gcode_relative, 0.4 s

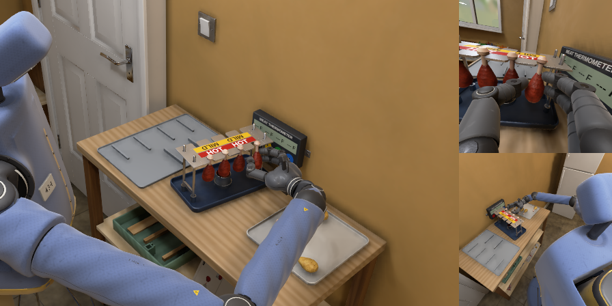R 715 246 126, -47 87 -13, 87 49 9, 26, tips 0 -25 176, 15 21 177, -15 26 178. Base. Camera 501 -1097 1103, 7 81 -58, 100 -5 6

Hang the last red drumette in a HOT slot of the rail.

G91 G1 X-5.9 Y10.1 Z-0.8 A0.0 B0.0 C0.0 S11.1
